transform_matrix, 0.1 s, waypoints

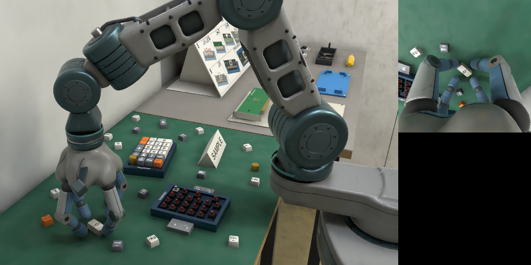R 593 11 25, 0 0 -100, 77 -64 0, 44, tips 0 -32 157, 31 0 158, 0 32 158, -31 0 158. Base. Camera 405 638 530, 0 -89 -46, -100 -1 1
matrix: 0.636 0.772 -0.004 0.593 0.772 -0.636 -0.002 0.011 -0.004 -0.002 -1.000 0.025; gripper: 0.044; thumb: 0.000 -0.032 0.157; index: 0.031 0.000 0.158; middle: 0.000 0.032 0.158; ring: -0.031 0.000 0.158
base: 0.000 0.000 0.000

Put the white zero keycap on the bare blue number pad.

matrix: 0.634 0.773 -0.003 0.593 0.773 -0.634 -0.002 0.011 -0.004 -0.001 -1.000 0.019; gripper: 0.045; index: 0.032 0.000 0.158; ring: -0.032 0.000 0.158
